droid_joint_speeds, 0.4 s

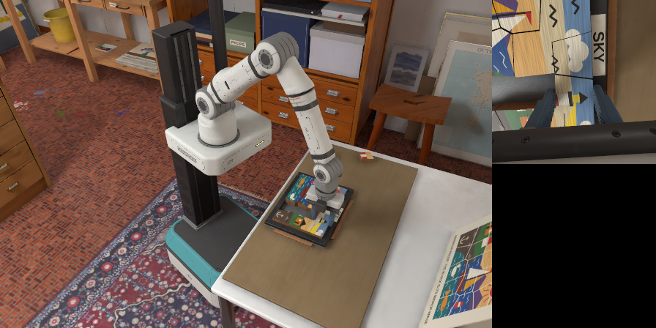R joints -2 43 109 2 28 73, 566 21 45, 0 1 -100, 96 30 0, 48. Torso joints 479. Base. Camera 1089 -761 1078, -58 50 -65, 68 73 -4

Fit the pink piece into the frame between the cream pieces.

[0.00, 0.01, -0.02, 0.01, 0.03, -0.01, 0.47, 0.000, 0.000, 0.000, 0.000]
